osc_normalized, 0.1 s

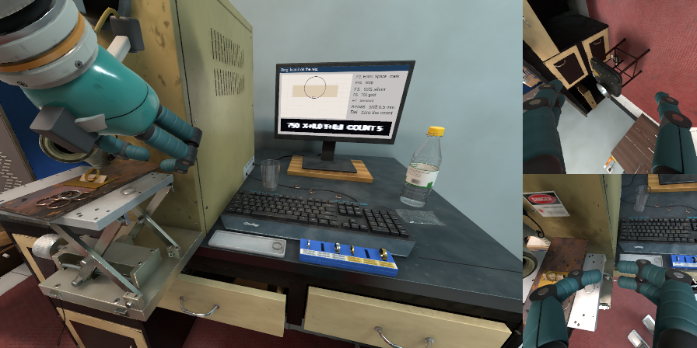R 466 -84 969, 58 -39 -71, -62 -78 -8, 19, tips 0 -19 129, 12 17 130, -12 17 130. L 94 322 613, 82 -8 -57, -41 61 -68, 126, tips 0 75 145, 12 -74 147, -12 -74 147. Base. Head -34 23. Camera 184 -52 1054, 76 -52 -39, -57 -82 0

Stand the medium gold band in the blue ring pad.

[0.012, 0.151, 0.007, -0.073, 0.007, 0.028, 0.69, 0.000, 0.000, 0.000, 0.000, 0.000, 0.000, 0.000, 0.000, 0.000, 0.000, 0.000, 0.000, 0.000, 0.000, 0.000, -1.00, 0.000, 0.000, 0.000, 0.000, 0.000, 0.000, 0.000, 0.000, 0.000, 0.000, 0.000, 0.000, 0.000, 0.000]
